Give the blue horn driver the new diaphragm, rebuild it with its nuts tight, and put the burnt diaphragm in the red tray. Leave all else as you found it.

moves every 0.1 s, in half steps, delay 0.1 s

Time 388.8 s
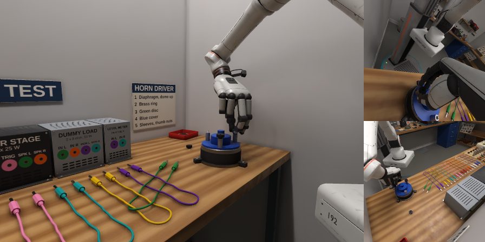C508 R549530428498600500536501407023t521543676i534587678m509587678r486561580l469559573e571430368

R500498497500390497500i500504500r500497509l500499505
R499496499500392497500t501500500r500499506l502496506
R499496499500388497500r500500504l501497507
R499496499501388499500r500500503l501498504
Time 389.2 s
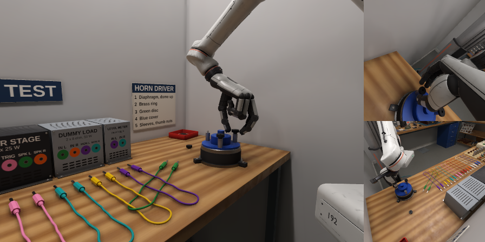C508 R549530427499600499593501463032t521540676i534592678m509593678r486557588l469557578e568424356

R500496497503390500500r500500503l500500503
R500496497503390500500r500500503l501500502
R499496496503392500500r500500503
R499498496501394501500
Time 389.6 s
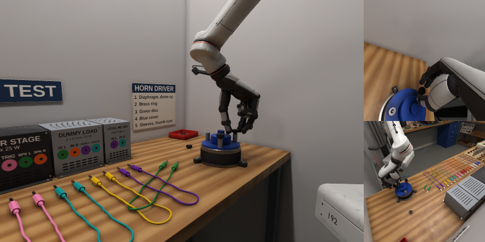C508 R549530428500600499589501545032t521540676i534592678m509593678r486557592l470555584e576413339

R499498496501400501500
R500496497501412501500
R500496497501424501500
R500498497503432503500
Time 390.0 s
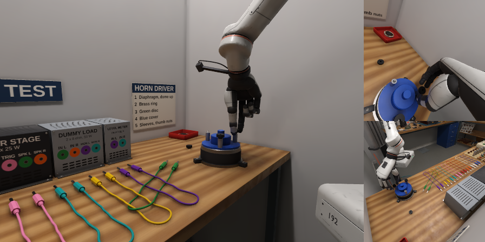C508 R549530427501600499535501594032t521540676i534592678m509593678r486557593l470555584e588408324

R500498497503458503500
R501496499503486503500
R500498500501498501500
hold
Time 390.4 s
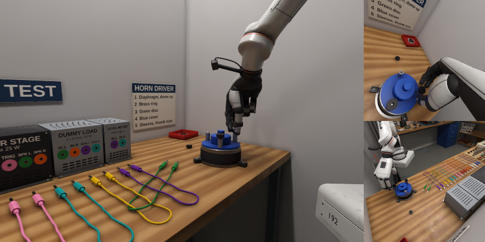C508 R549530427501600500502500600032t521540676i534592678m509593678r486557593l470555584e592408319

hold
Rt500503500i500498500m500497500
Rt500508500i500493500m500492500
Rt500502500i500501500m500499500
Rt500506499i499498500m500498499r500500498l500500499
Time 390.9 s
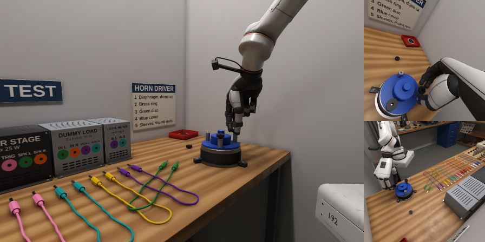C508 R549530427500600500503500600029t521542677i534591678m509592678r486557593l470555584e592408319

Rt501511497i499496499m500496498r500500496l500500496
Rt501514496i499493498m500493498r500500496l501500496
R500498500r500500496l501501496
Rt501513497i500495499r500500496l501501496
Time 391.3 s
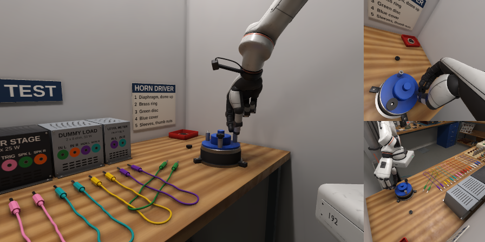C508 R549530427500600500503500600018t522547676i533587677m509586677r486557590l470555581e593408319

Rr500501496
Rm499496499r500501496l500501497
R499498501500498500500r499501496l500501497
Rt501513496r499501496l500501497
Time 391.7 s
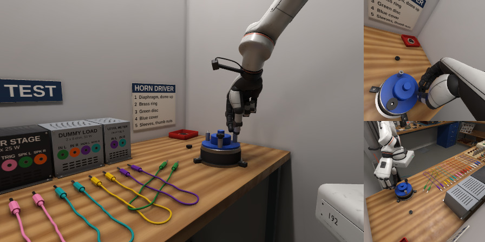C508 R549530427500600500503500600017t522547676i534586677m509586677r486558585l470557577e593408319

R501498501500506500500m500496498l500501497
R501498501500532500500r500502498l500501498
R499498501500558500500r500502498l500501498
R499498501501574499500l500501499
